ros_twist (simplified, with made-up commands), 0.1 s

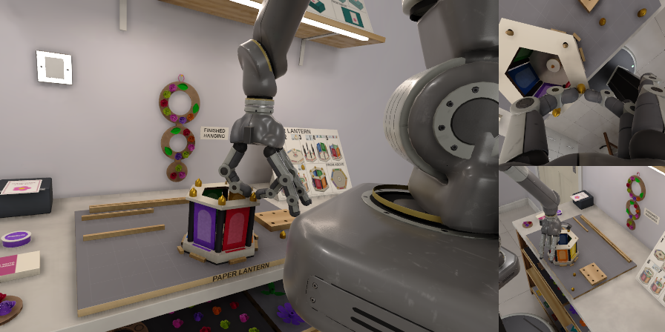R 379 -97 156, -4 -2 -100, -95 -32 4, 9, tips 0 -18 158, 30 108 170, 0 14 160, -30 95 176. Base. Camera 38 386 351, 58 -78 -21, -78 -61 10

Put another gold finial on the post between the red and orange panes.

twist: {linear: {x: 0.000, y: 0.003, z: 0.023}, angular: {x: 0.00, y: 0.00, z: 0.00}}
gripper: {position: 0.014}
thumb: {thumb_x: 0.000, thumb_y: 0.000, thumb_z: 0.000}
index: {index_x: 0.000, index_y: 0.018, index_z: -0.012}
middle: {middle_x: 0.000, middle_y: 0.000, middle_z: 0.000}
ring: {ring_x: 0.000, ring_y: 0.044, ring_z: -0.022}
cmd_vel: {linear: {x: 0.000, y: 0.000}, angular: {z: 0.00}}
